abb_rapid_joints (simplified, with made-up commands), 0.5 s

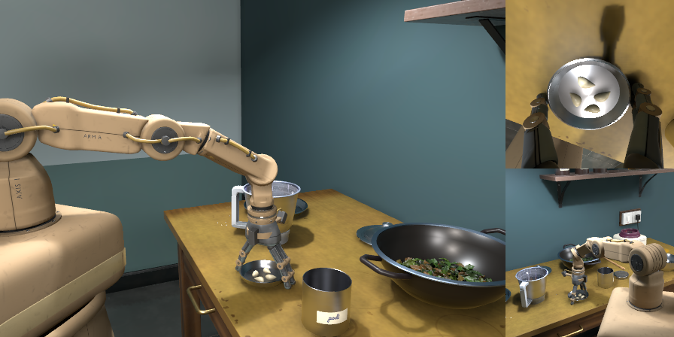R joints 43 90 31 -17 66 38, 383 -291 793, 5 -1 -100, -17 -99 0, 106, tips 0 -64 122, 10 62 123, -10 62 123. Torso joints 492. Camera -363 -572 1220, 90 37 -24, 38 -93 0
MoveAbsJ [42.6,89.7,31.4,-16.5,66.2,38.3], v10, fine, tool0;
g_MoveTo 105.9;
Set_thumb [0.0,-63.7,122.2];
Set_index [9.7,62.4,123.3];
Set_middle [-9.7,62.5,123.2];
Set_torso [491.6];

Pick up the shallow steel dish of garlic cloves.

MoveAbsJ [42.5,89.7,31.4,-16.6,66.2,39.0], v10, fine, tool0;
g_MoveTo 92.7;
Set_thumb [0.0,-54.3,122.3];
Set_index [9.7,52.4,123.5];
Set_middle [-9.7,51.8,123.2];
